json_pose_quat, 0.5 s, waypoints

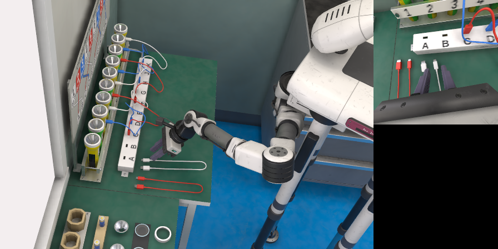R 581 312 826, 46 34 -82, 59 -81 0, 28. Base. Camera 24 1297 2285, 28 -60 -75, -84 -53 12
{"arm": {"position": [0.581, 0.312, 0.826], "rotation": [0.091, -0.906, -0.298, -0.286], "gripper": 0.028}, "base": [0.000, 0.000, 0.000]}

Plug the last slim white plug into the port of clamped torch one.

{"arm": {"position": [0.597, 0.324, 0.796], "rotation": [0.095, -0.905, -0.295, -0.291]}}
